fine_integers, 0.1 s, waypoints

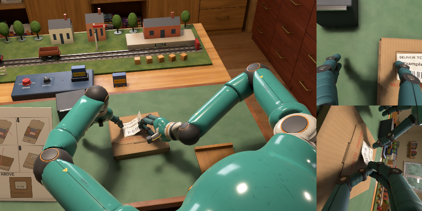R 567 -112 61, 88 11 -46, 46 6 89, 0, tips 0 -1 142, 12 5 145, -12 4 145. L 667 9 53, 34 -17 -93, -45 -90 0, 126, tips 0 71 147, 12 -74 147, -12 -74 147. Base. Camera -163 404 920, 60 -48 -65, -63 -78 0
56739,-11192,6125,14690,16637,10087,0,0,-84,14179,1151,497,14515,-1152,411,14500,66727,857,5299,29199,-6858,5737,12610,0,7116,14709,1151,-7364,14667,-1152,-7416,14683,0,0,0

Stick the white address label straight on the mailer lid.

56637,-11127,6033,14661,16692,10121,0,0,607,13838,1151,-315,14143,-1152,-308,14139,66280,-235,5200,29198,-6832,5675,12598,0,7415,14588,1151,-7297,14638,-1152,-7332,14658,-1,-14,0
